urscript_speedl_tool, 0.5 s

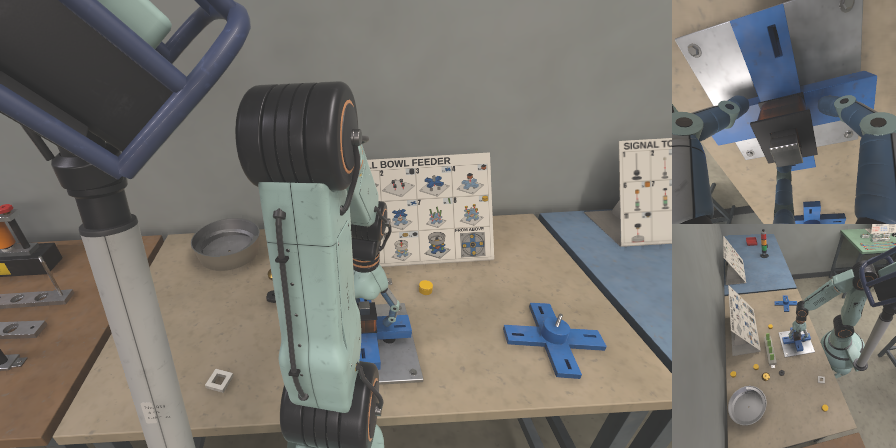R 31 636 607, 0 100 0, 68 0 74, 78, tips 0 -47 147, 40 23 147, -41 23 147. Base. Camera 718, -3 54 84, 100 5 0

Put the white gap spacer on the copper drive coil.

speedl(in_tool([-0.001, -0.001, -0.108, 0.00, 0.00, 0.00]), a=5)
rq_move(115)
set_thumb([0.000, 0.000, 0.000])
set_index([0.000, 0.000, 0.000])
set_middle([0.000, 0.000, 0.000])
set_base([0.000, 0.000, 0.000])
